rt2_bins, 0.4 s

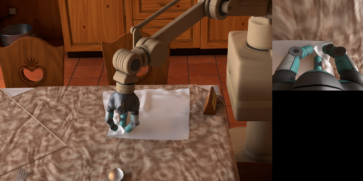R 595 598 805, 13 14 -98, 85 -53 4, 28, tips 0 -24 119, 22 12 119, -21 12 119. Camera 424 1849 1603, 8 -88 -47, -100 -7 -5

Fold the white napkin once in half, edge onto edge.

0 128 128 118 128 128 128 225 128 133 126 122 124 124 134 124 124
